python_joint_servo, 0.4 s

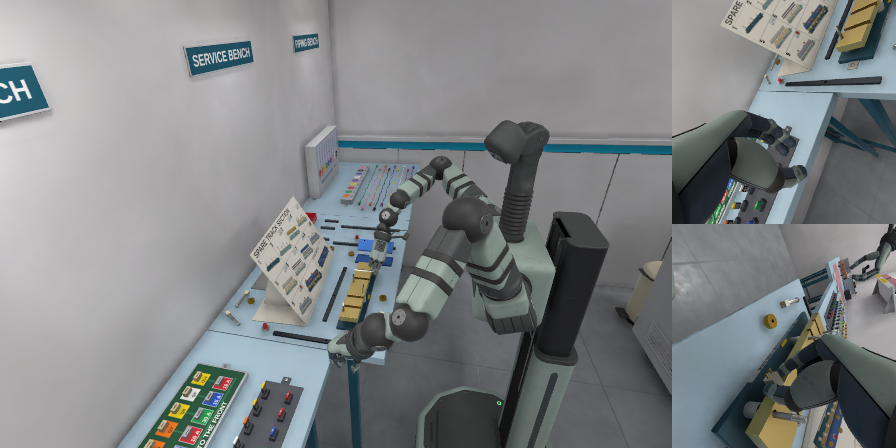R joints 128 52 48 121 29 -16 -113, 445 -139 52, 27 0 -96, -2 100 -1, 3, tips 13 29 104, 13 50 106, 5 38 53, -8 36 47. L joints 158 8 -51 115 -52 -21 -45, 429 369 150, 0 0 -100, -90 44 0, 22, tips 12 -22 104, 20 -57 105, 5 -57 105, -9 -34 55. Torso joints 670. Base. Camera 268 927 842, 25 -84 -48, -97 -25 -6
right.servo_j([2.228, 0.916, 0.835, 2.104, 0.505, -0.278, -1.977])
right.gripper.move(0.003)
right.move_thumb(0.013, 0.029, 0.104)
right.move_index(0.013, 0.050, 0.106)
right.move_middle(0.005, 0.038, 0.053)
right.move_ring(-0.008, 0.036, 0.047)
left.servo_j([2.760, 0.142, -0.884, 2.010, -0.910, -0.369, -0.780])
left.gripper.move(0.022)
left.move_thumb(0.012, -0.022, 0.104)
left.move_index(0.020, -0.057, 0.105)
left.move_middle(0.005, -0.057, 0.105)
left.move_ring(-0.009, -0.034, 0.055)
torso.move(0.670)
base.move(0.000, 0.000, 0.000)

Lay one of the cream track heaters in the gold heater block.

right.servo_j([2.229, 0.916, 0.836, 2.105, 0.506, -0.278, -1.976])
right.gripper.move(0.005)
right.move_thumb(0.013, 0.028, 0.104)
right.move_index(0.013, 0.051, 0.106)
